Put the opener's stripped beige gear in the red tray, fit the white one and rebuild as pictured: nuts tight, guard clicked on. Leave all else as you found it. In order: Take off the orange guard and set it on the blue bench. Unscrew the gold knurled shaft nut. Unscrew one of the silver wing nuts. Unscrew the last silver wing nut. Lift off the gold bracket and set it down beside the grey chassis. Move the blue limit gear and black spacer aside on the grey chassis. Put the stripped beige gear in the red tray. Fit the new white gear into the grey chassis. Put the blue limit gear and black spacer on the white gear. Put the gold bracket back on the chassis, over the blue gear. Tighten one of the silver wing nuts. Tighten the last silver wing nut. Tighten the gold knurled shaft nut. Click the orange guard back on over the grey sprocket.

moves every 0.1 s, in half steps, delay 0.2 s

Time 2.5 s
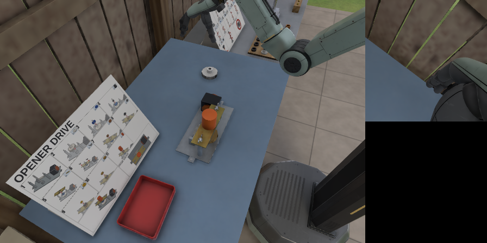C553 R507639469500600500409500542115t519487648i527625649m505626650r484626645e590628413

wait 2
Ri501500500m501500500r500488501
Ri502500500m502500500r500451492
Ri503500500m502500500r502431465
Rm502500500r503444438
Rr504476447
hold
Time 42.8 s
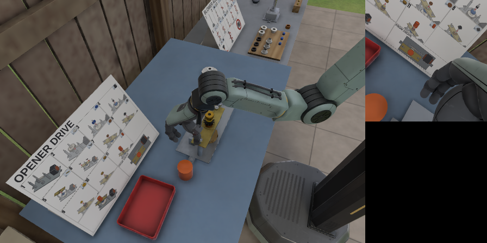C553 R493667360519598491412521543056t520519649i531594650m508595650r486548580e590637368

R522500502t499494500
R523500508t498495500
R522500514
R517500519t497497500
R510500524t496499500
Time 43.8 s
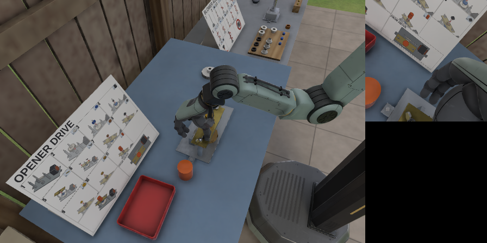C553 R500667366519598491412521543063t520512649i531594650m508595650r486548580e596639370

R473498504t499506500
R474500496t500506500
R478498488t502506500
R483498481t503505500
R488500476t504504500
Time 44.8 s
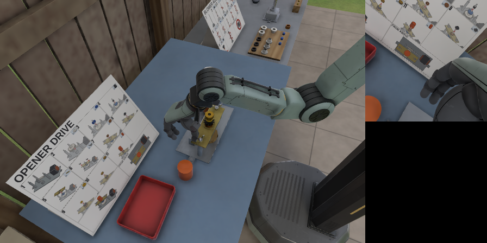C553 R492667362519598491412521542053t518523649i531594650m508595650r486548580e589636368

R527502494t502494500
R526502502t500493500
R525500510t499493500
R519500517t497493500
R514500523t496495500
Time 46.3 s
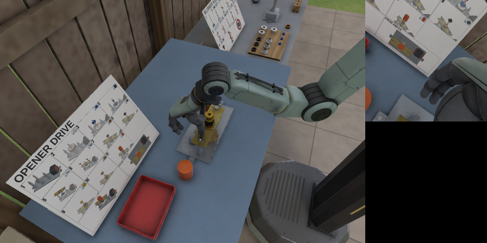C553 R495667368519598491412521543062t516513649i531594650m508595650r486548580e592637371

R494498475t504505500
R500498474t505503500
R508500475t506501500
R516500478t506498500
R523500484t504496500
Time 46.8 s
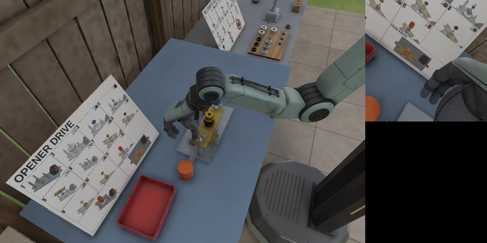C553 R491667363519598491412521542053t516522648i531594650m508595650r486548580e589636368

R526502490t503494500
R527502498t501493500
R524500504t499493501
R513500504t498494501
Rt497495500
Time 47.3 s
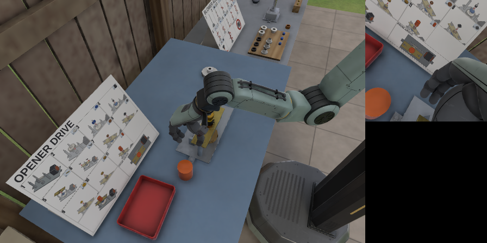C553 R497667359518598491412521543054t524521648i531594650m508595650r486548580e593638368

R502500500t496496500
Rt495497500
hold
R507500509t496499500
R513500518
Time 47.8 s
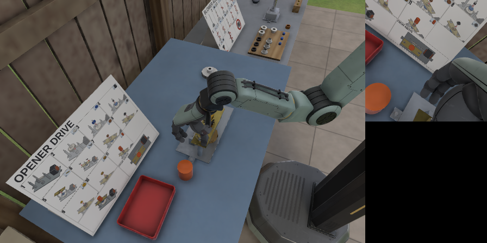C553 R498667359519598491412521543059t521516649i531594650m508595650r486548580e594639368

R512498524t496500500
R504498527
R496500526
R488500522t497502499
R483500519t498503499
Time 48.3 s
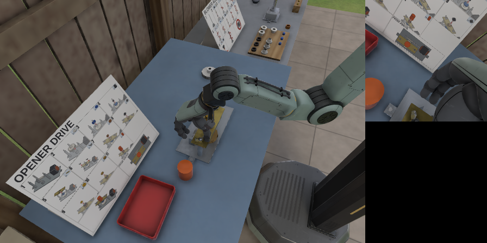C553 R500667364519598491412521543061t519515649i531594650m508595650r486548580e596639369

R480500513t498504499
R485498508t499505500
Rt500505500
Rt502505500
Rt503505500
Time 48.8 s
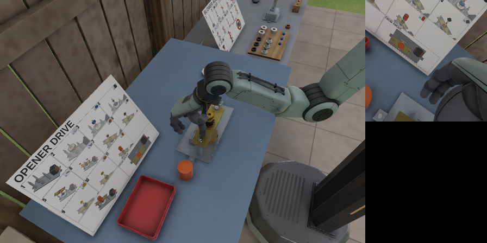C553 R497667368519598491412521543061t516515648i531594650m508595650r486548580e593638371

hold
Rt503504500
R494500499t503504500
R485500495
R479500492t503503500
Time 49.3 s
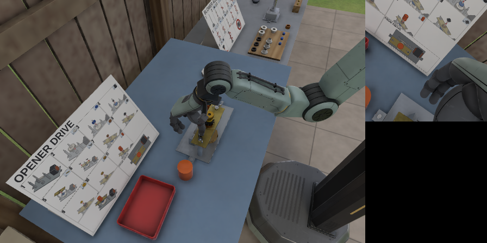C553 R497667368519598491412521543058t518518648i531594650m508595650r486548580e593638371

R478500488
R483500483
R490500476t503502500
R496500473
R504498474t503500500
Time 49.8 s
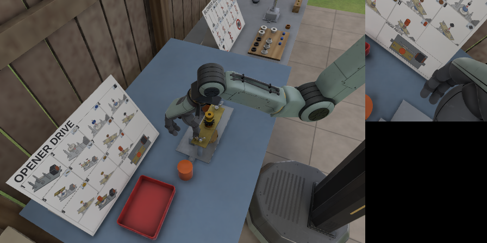C553 R492667366519598491412521543056t518519648i531594650m508595650r486548580e589636370

R510500477t503498501
R517500481t503497501
R522500488t503495501
R525500494
R526500500t500494500
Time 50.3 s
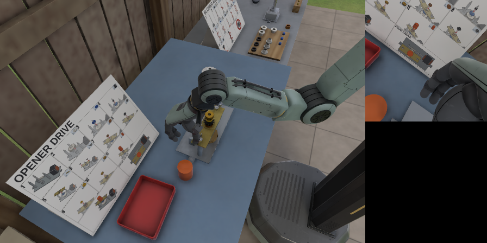C553 R493666360519598491412521542053t521522649i531594650m508595650r486548580e590637367

R525502508t498493500
R520500515t497494500
R515500521t496495500
R508500524t496497499
R502500527t495498499
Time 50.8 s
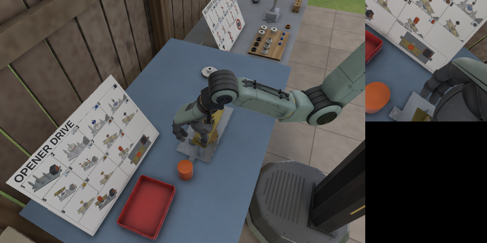C553 R499666360519598491412521543058t523517649i531594650m508595650r486548580e595639368

R494498525t495500499
R486498522t495502500
R481500517t496504500
R478500511t497506500
R475498504t499507500
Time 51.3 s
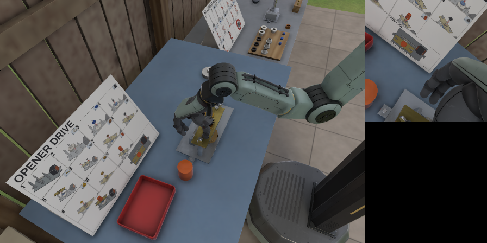C553 R499666367519598491412521543063t519512648i531594650m508595650r486548580e595639370

R474498496
R478498488t502506500
R483500483t503506500
R488500478t504505500
R494500477t505504500
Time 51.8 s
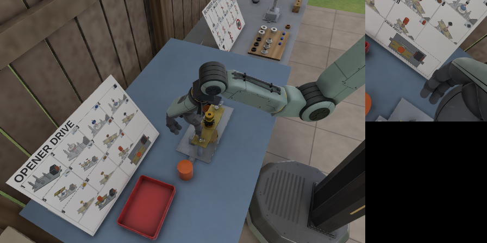C553 R493666367519598491412521543059t515516648i531594650m508595650r486548580e590637370

R500500478t505502500
R506500479t505500500
R511500482t505498501
R517500485t504496501
R518502489t503495501
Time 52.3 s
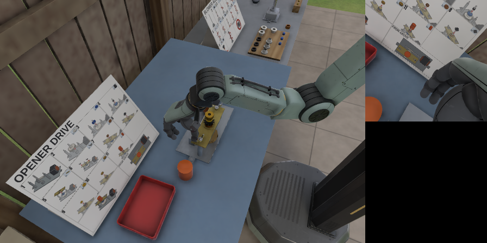C553 R491666362519598491412521542053t519523648i531594650m508595650r486548580e589636368

R519500493t499496500
R520500499t498498500
R520502503t497499500
R519500509
R516500513
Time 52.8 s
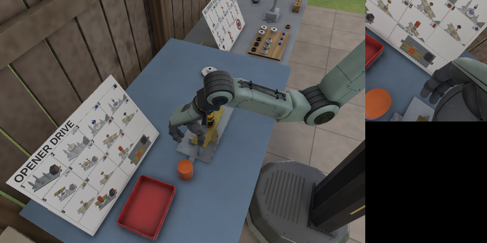C553 R497666359518598491412521543057t521518649i531594650m508595650r486548580e593638367

R512500512
hold
hold
hold
R512488498
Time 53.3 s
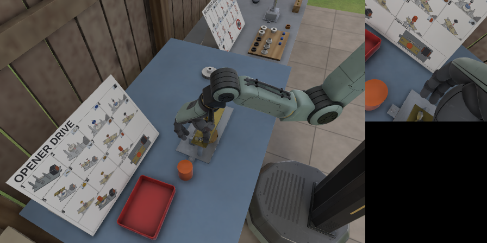C553 R500666361518598491412521543058t519518649i531594650m508595650r486548580e596639369

R525476496503500505500
R530470501508500515500
R531472511510500524500
R531482534509500520500
R532494554506500511500
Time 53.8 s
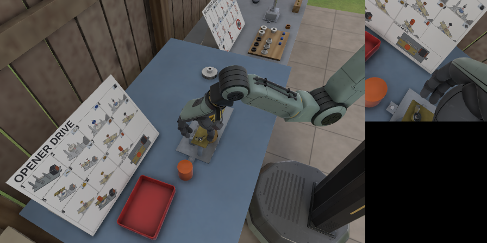C553 R504662361513599494411514543058t519518649i531594650m508595650r486548580e601641368

R530502562505500507500
R529508558503500505500
R520520536502500502500
R508532513502500502500
R501540504
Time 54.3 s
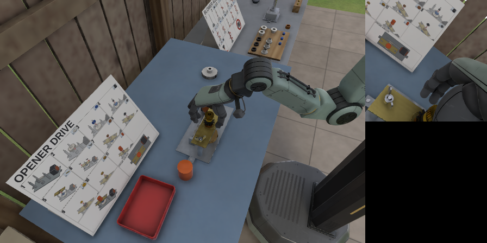C553 R512660375501600499410501544058t519518649i531594650m508595650r486548580e616645372

R500538502
R500522500
hold
hold
R500500500
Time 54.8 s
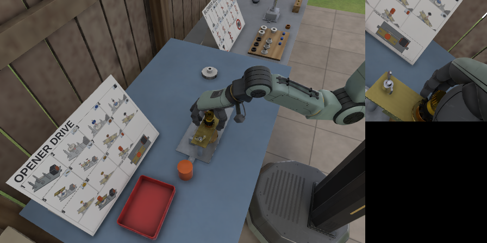C553 R513669377500600500410500544058t519518649i531594650m508595650r486548580e621646373

Rt500502500i500498500m500499500
Rt500505500i500495500m500495500
Ri500495500
Rt500500499i500499500m500495500
Rt500506499i499497499m500498499r500500499
Rt501517497i499492498m500494498r500500497
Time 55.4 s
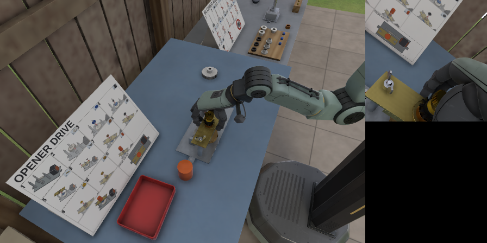C553 R513669377500600500410500544054t519519649i531592650m508591650r486548580e621646373

Rt502527495i499487498m500490497r500500496
Rt502528494i499487498m500488497r500500496
R500498500i499486498r500500497
R500494500r500500497
R500488500m499488497r500501497
R498484500r500501497
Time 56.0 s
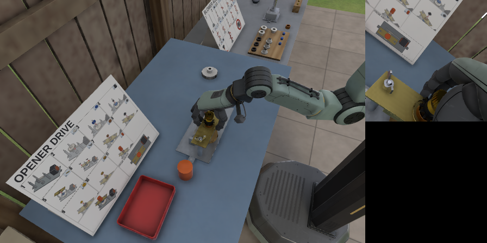C553 R513669377500600500410500544050t520521648i531591650m509591649r486549574e621646373

R500484500r500501497
R500488500
Rr500501497
hold
hold
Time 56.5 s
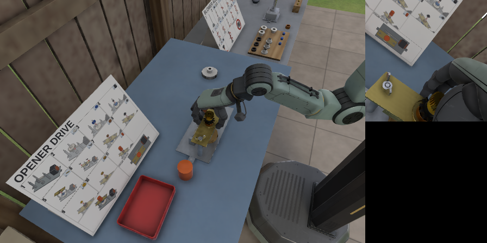C553 R513667377500600500410500544050t519521648i531590650m508591649r486550570e620646373

R500492500r500501499
R502488500
R502480500
R502468500
R500458500
